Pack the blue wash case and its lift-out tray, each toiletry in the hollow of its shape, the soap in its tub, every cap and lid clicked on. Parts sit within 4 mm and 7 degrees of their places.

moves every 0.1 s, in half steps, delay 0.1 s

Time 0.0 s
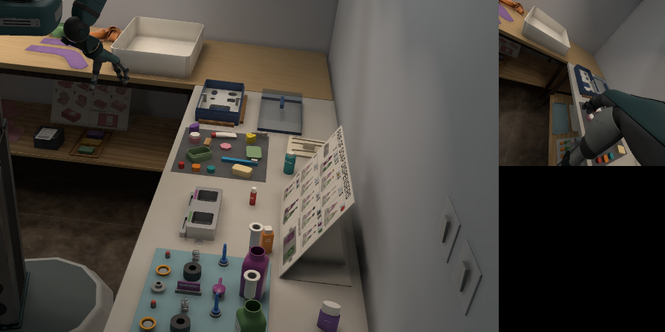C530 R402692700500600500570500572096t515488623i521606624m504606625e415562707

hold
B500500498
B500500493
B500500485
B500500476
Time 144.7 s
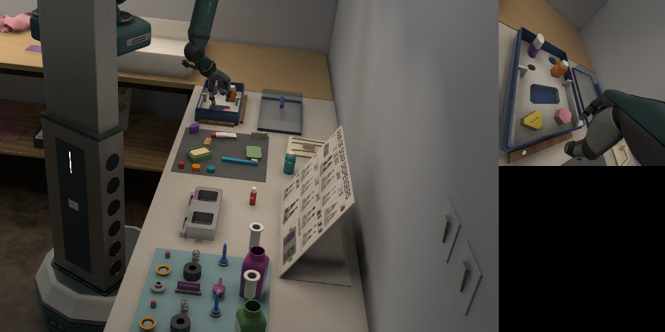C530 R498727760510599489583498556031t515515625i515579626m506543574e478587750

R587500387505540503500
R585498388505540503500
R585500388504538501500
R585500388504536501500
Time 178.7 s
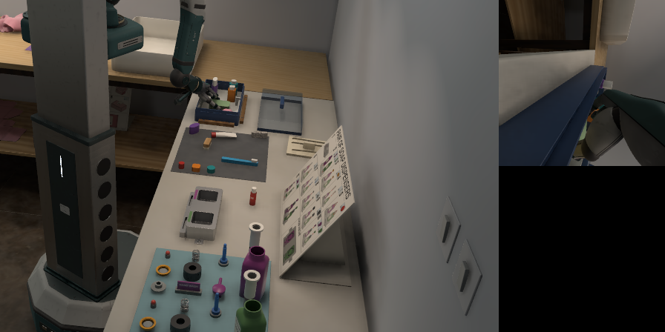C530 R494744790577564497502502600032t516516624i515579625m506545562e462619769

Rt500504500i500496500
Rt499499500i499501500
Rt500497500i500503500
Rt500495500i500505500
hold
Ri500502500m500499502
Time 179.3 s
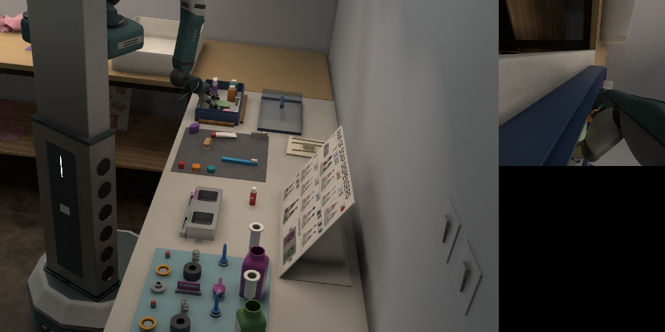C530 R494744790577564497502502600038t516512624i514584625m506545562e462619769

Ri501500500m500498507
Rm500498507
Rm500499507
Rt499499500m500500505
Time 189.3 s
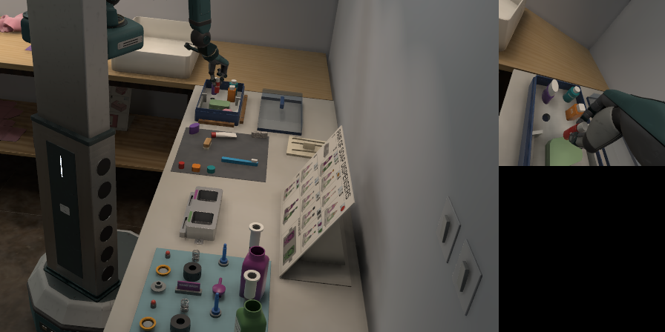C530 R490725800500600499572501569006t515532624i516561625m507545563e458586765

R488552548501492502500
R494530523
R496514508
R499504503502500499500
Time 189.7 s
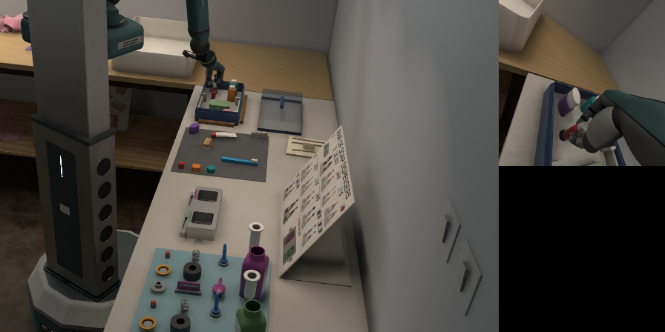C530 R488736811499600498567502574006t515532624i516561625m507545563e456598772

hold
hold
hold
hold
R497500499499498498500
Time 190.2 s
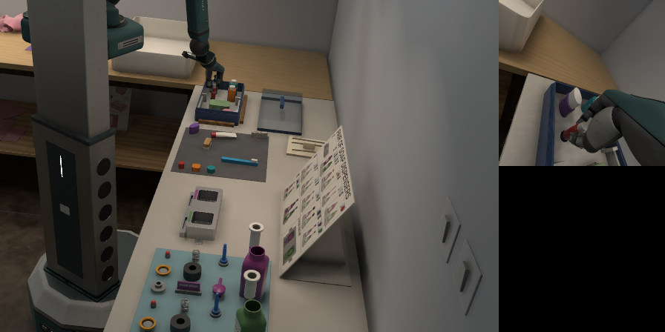C530 R488736812500600499567501574006t515532624i516561625m507545563e456598772

R496500499501494496500
R494502500500494494500
R496508499499496498500
R500510500
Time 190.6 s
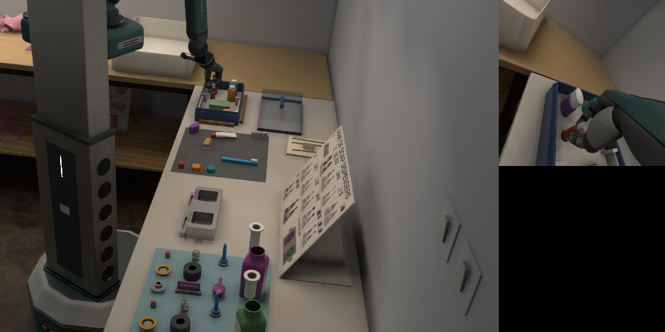C530 R487737812503600499565499576006t515532624i516561625m507545563e456598772

R500510500
R500510500
R500510500
R500510500
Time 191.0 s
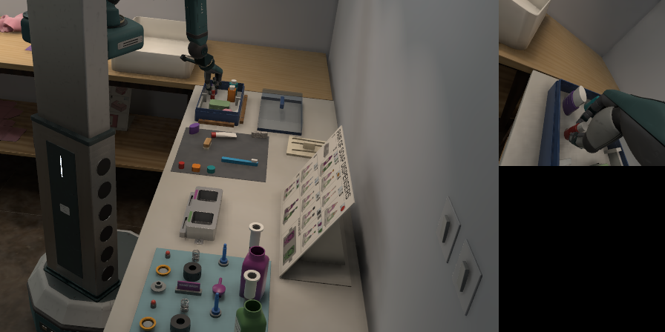C530 R487739812502600499565500576006t515532624i516561625m507545563e456601773

R500510500
R500508500
hold
hold
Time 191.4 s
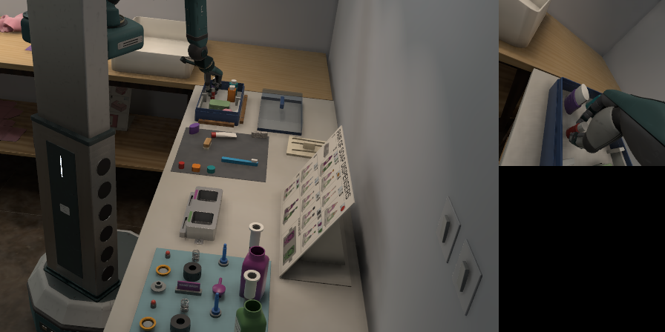C530 R487741812502600499565500576006t515532624i516561625m507545563e456602773

Rt500508498i501492498
Rt500503499i500497499
Rt500499500i500501500
Rt500497500i500503500
Rt500495500i500505500
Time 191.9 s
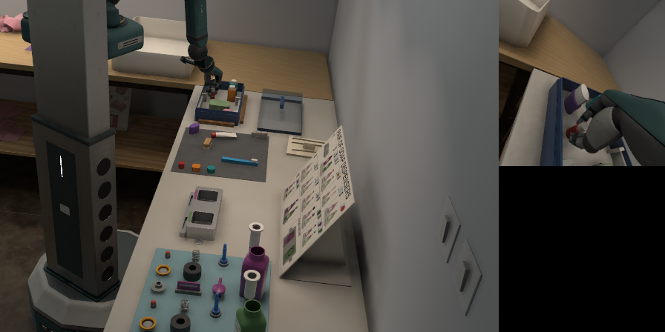C530 R487741812502600499565500576008t515531624i515562626m507545563e456602773

Rt500493500i500507500m500500502
Rt500496500i500505500m500499507
Rm500500507
Rm500500506
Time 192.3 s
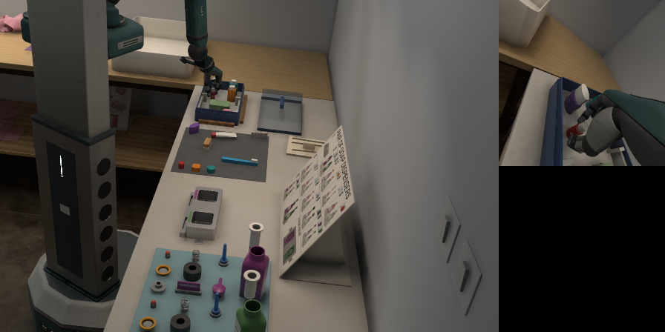C530 R487741812502600499565500576017t515525624i515569626m507544566e456603773

Rm500500502
Rm499500502
Rm499500502
hold
R500498500m500500502
R500484500
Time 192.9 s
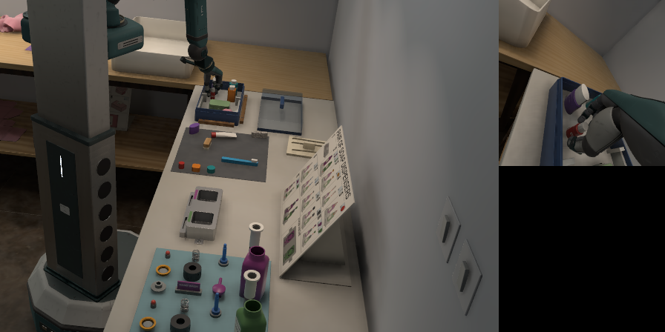C530 R487741812502600499565500576017t515524624i515569626m506544572e456603773

R501468497
R497446484500502500500m500500501
R495432464500504500500t500498500i499502500
R490448428500510500500
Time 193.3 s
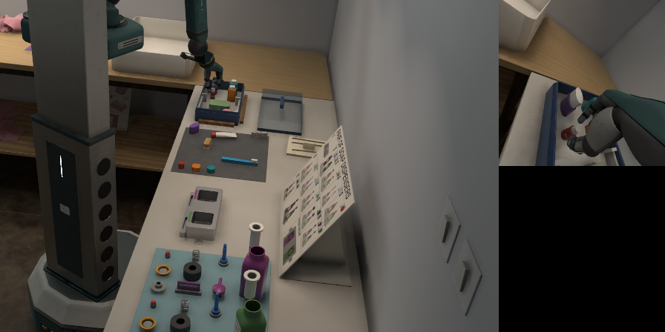C530 R487734810502600499565499576017t515525624i515570626m506544574e456596771

R486472395500516500500i500501500
R483490378501520502500
R483500369501522502500
R483504365498524501500
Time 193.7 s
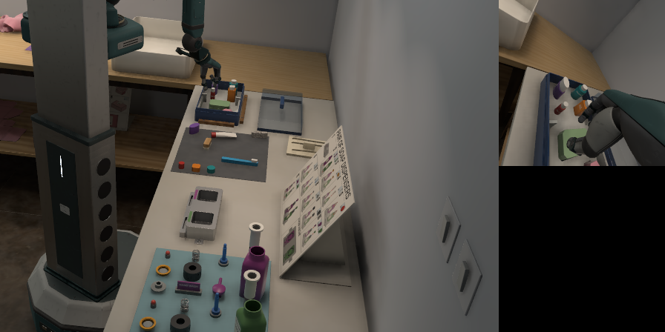C530 R484726791502600499573499569020t515523624i515571626m506544574e459586764

R483502365498528501500
R483502365501530502500
R483502363500534500500
R485502362500536500500
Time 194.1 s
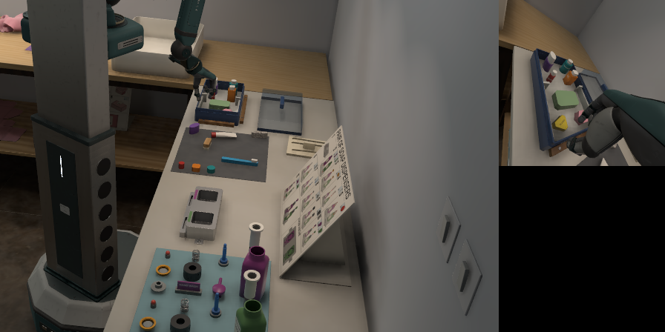C530 R479727763501600499585499553020t515523624i515571626m506544574e468587752

R485502362498540501500
R483502363498542501500
R483502363500546500500
R483502363500550500500
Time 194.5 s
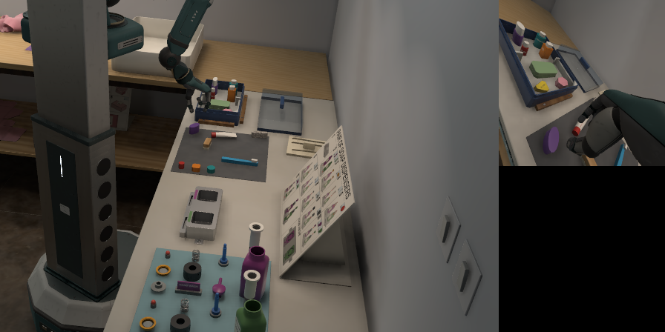C530 R476727735501600499596499526020t515523624i515571626m506544574e478591731

R484502360500552500500
R482502361498552501500
R482504361498554501500
R482520361500554500500
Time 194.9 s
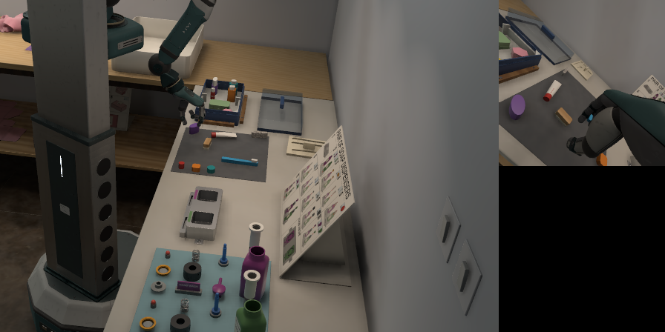C530 R472727707500600500599500489020t515523624i515571626m506544574e481595702

R481538365500550500500
R482554388498540501500
R486562414498530501500
R490550449498518501500
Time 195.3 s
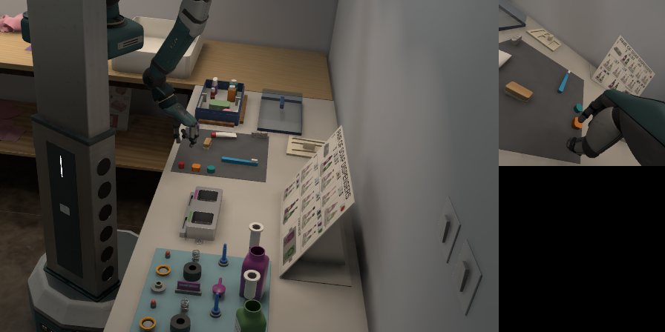C530 R468734681500600501589500455020t515523624i515571626m506544574e475601674

R497530476
R500512492
R499504496
hold
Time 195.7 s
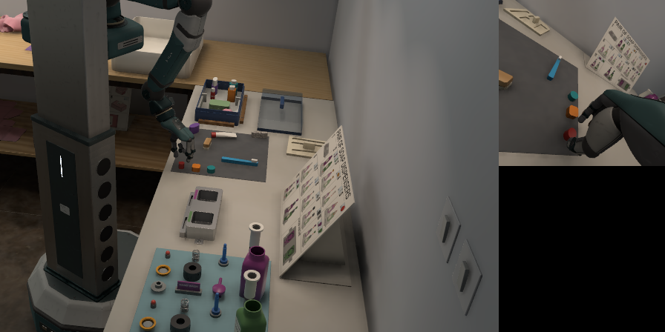C530 R468741675500600500586500448020t515523624i515571626m506544574e472608667

hold
R500500500
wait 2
R498510501
R498520501500502500500t500505500i499494500
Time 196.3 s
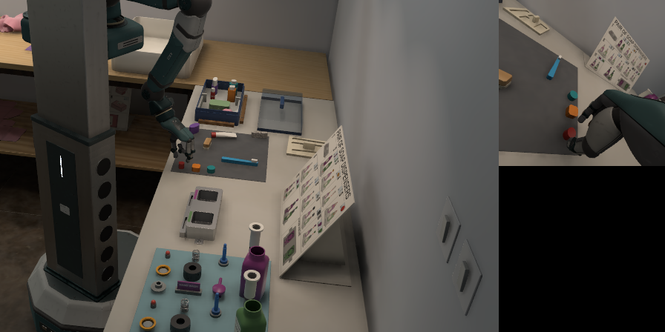C530 R467741674500600500586500448020t515523624i515571626m506544574e472608667

R500526500
R500528500t500505500i500494500
R500520500500500500500t500504500i501493500
R500508500t500504500i501493500
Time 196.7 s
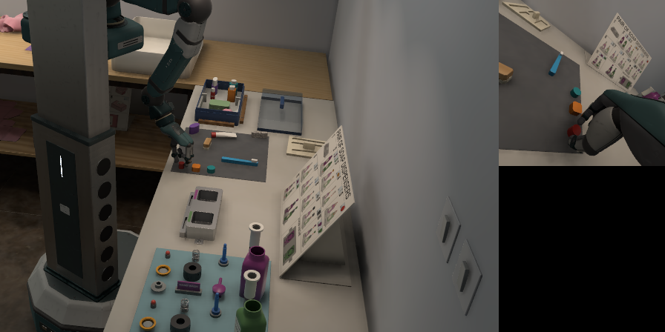C530 R467746674500600500585500448013t515527624i515566626m506544574e472614666

R500502500t500504500i500493500
Rt500499500i500498499
Rt501505499i501493498m500500499
Rt501511497i502488496m500500497
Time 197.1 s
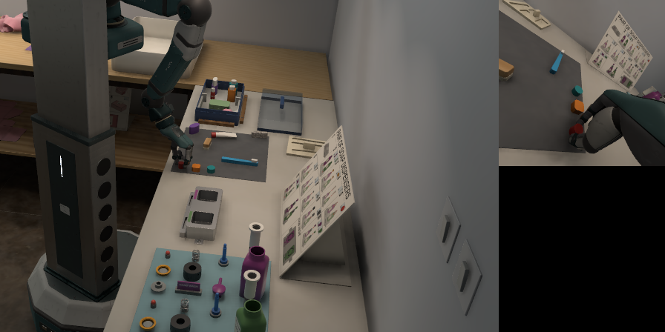C530 R467747674500600500585500448008t515529625i515561626m506544574e472615666

Rt501515495i502486495
Rm500500497
Rt501515496i502485495m500500497
Rm500500497
